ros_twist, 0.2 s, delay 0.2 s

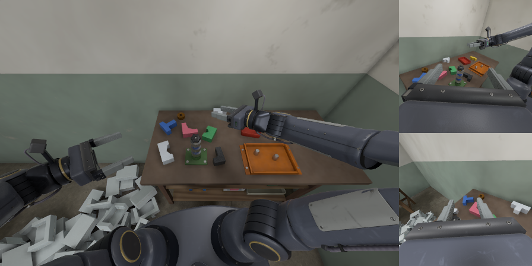R 457 -162 314, 71 64 -28, 62 -77 -17, 54. L 317 175 347, 45 -88 -13, -88 -46 10, 110. Camera 47 -13 700, 63 -10 -77, -17 -99 0

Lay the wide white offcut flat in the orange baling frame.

right_twist: {linear: {x: 0.049, y: 0.220, z: -0.071}, angular: {x: -0.30, y: 0.37, z: -0.25}}
right_gripper: {position: 0.054}
left_twist: {linear: {x: 0.000, y: 0.000, z: 0.000}, angular: {x: 0.00, y: 0.00, z: 0.00}}
left_gripper: {position: 0.110}
